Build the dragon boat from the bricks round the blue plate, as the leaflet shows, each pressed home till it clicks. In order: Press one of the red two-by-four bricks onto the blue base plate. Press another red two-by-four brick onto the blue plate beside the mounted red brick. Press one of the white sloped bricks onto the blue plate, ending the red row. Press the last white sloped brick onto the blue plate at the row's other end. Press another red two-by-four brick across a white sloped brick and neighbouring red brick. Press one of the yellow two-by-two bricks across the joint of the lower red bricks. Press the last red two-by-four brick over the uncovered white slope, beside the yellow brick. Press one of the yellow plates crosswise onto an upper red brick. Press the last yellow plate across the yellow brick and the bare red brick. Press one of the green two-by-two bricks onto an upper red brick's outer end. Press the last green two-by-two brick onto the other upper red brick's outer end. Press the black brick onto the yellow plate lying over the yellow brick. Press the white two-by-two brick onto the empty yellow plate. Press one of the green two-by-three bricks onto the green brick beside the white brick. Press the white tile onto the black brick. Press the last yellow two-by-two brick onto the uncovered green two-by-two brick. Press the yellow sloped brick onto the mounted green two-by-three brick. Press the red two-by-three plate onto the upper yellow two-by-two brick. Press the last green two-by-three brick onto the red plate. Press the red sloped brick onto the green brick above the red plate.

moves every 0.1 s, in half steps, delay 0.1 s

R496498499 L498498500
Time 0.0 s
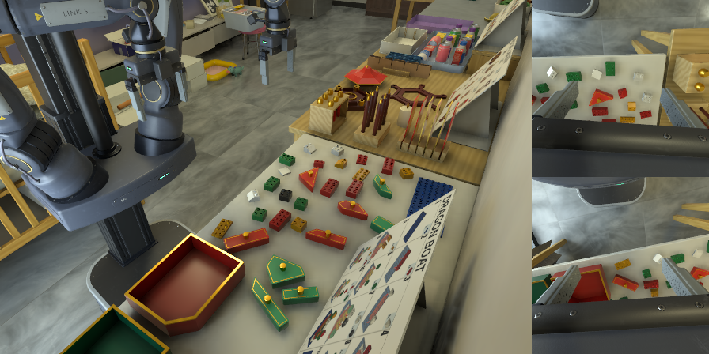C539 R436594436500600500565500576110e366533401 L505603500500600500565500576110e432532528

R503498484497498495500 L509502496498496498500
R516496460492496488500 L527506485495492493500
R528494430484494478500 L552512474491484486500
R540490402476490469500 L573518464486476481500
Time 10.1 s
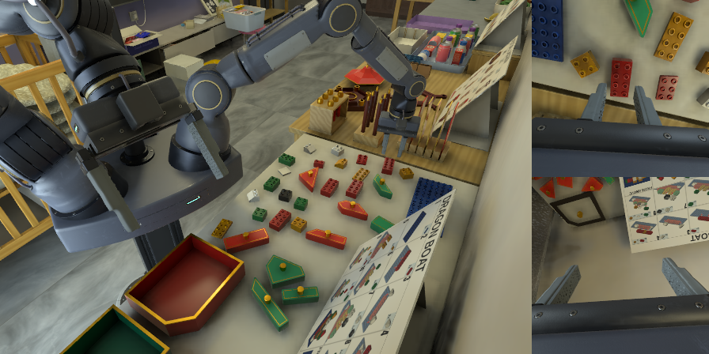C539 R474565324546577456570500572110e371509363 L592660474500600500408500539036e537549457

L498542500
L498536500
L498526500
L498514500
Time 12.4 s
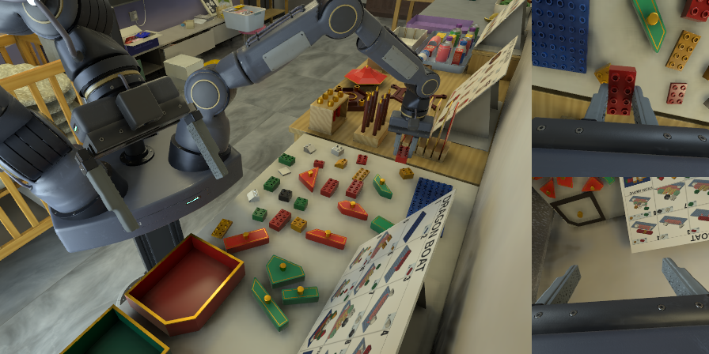C539 R474565324546577456570500572110e371509363 L601652459500600500410500543030e537548450

L560506396500508500500
L558512398500508498500
L541530423500506498500
L527546450498504498500
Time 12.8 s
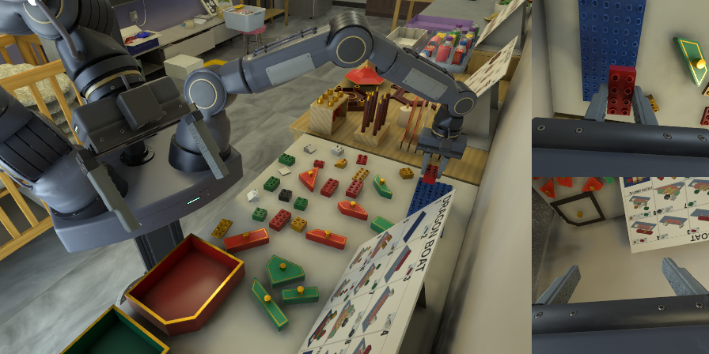C539 R474565323546577456570500572110e370509364 L612656439500600501412500548030e542562440

L513550477498504500500
L504544494
L498524500
hold
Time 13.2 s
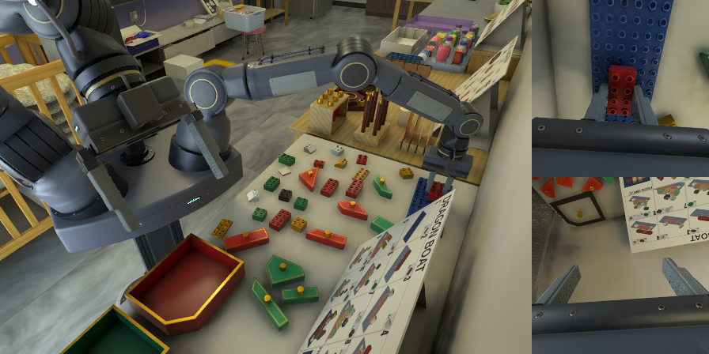C539 R474565324546577456570500572110e370509364 L614666436500600500413500550030e544571439

hold
hold
L498478500
L496458498
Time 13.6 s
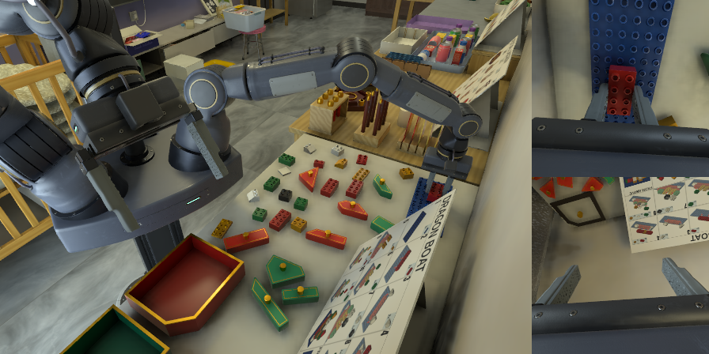C539 R474565324546577456570500572110e370509364 L614664436500600500413500550030e544570439

L489452487
L480462473500498500500
L471472458
L463484446
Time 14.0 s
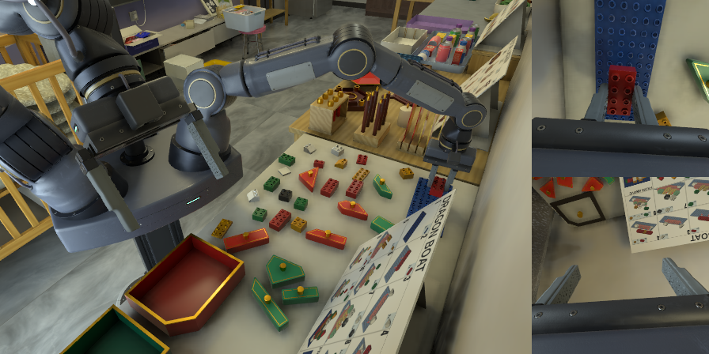C539 R474565324546577456570500572110e370509364 L611656430500600500413500549030e541561436

L458490438
L460490440
L467492450500498500500
L476492465
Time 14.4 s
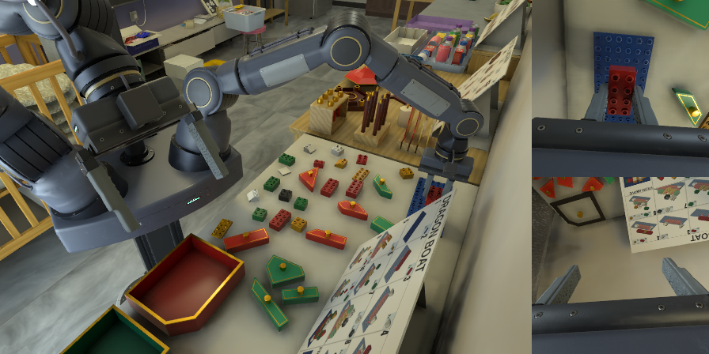C539 R474565323546577456570500572110e370509364 L603655418500600500412500548030e537554429

L487496481
hold
hold
hold
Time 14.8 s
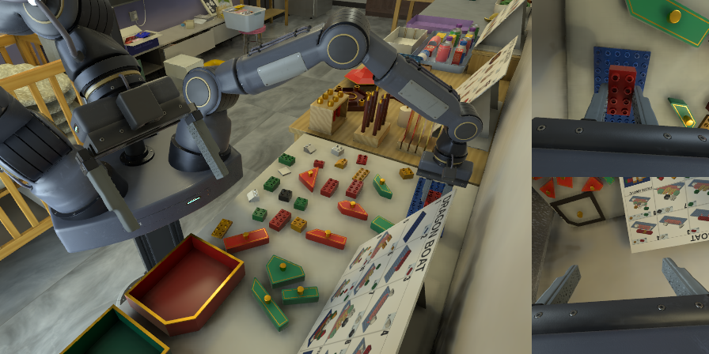C539 R474565324546577456570500572110e370509364 L602654415500600500412500548030e536554428

L505498518
L516500535
L525504553
L530504560
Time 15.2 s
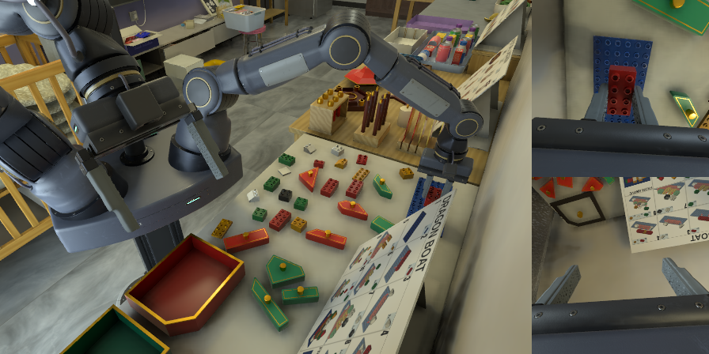C539 R474565324546577456570500572110e370509364 L605655422500600500412500548030e538556431

L532506564
L532508562
L525522551
L518536537
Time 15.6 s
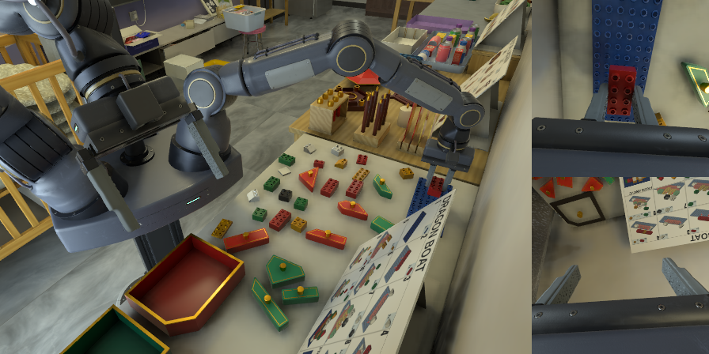C539 R474565324546577456570500572110e370509364 L612658434500600500412500548030e542563438

L509542521
L502534508
L498516502500500498500
hold
